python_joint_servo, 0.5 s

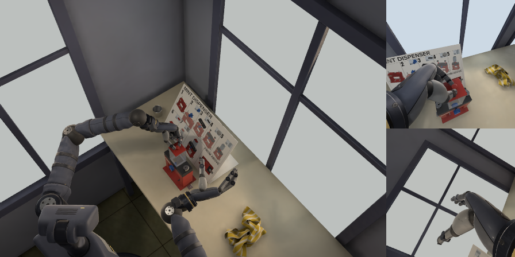R joints 139 51 -106 126 -152 85 7, 544 -203 553, 89 39 23, 40 -92 0, 96, tips 15 -12 123, 21 106 124, 4 106 125, -13 107 122, -28 104 102. L joints 93 41 -72 88 94 -62 46, 615 79 279, -14 -55 -82, -97 24 1, 4, tips 16 -33 124, 16 -59 125, 7 -45 63, -10 -43 56, -22 -42 50. Torso joints 667. Base. Camera 68 -523 1686, 40 36 -84, 67 -74 0
right.servo_j([2.432, 0.895, -1.845, 2.205, -2.656, 1.487, 0.122])
right.gripper.move(0.096)
right.move_thumb(0.015, -0.012, 0.123)
right.move_index(0.021, 0.106, 0.124)
right.move_middle(0.004, 0.106, 0.125)
right.move_ring(-0.013, 0.107, 0.122)
right.move_little(-0.028, 0.104, 0.102)
left.servo_j([1.619, 0.707, -1.255, 1.528, 1.645, -1.073, 0.795])
left.gripper.move(0.004)
left.move_thumb(0.016, -0.033, 0.124)
left.move_index(0.016, -0.059, 0.125)
left.move_middle(0.007, -0.045, 0.063)
left.move_ring(-0.010, -0.043, 0.056)
left.move_little(-0.022, -0.042, 0.050)
torso.move(0.667)
base.move(0.000, 0.000, 0.000)

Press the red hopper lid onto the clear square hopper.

right.servo_j([2.429, 0.894, -1.846, 2.201, -2.658, 1.483, 0.122])
left.servo_j([1.610, 0.712, -1.282, 1.535, 1.641, -1.048, 0.793])
left.gripper.move(0.000)
left.move_thumb(0.018, -0.056, 0.115)
left.move_index(0.020, -0.037, 0.116)
left.move_ring(-0.010, -0.042, 0.056)
left.move_little(-0.021, -0.041, 0.051)
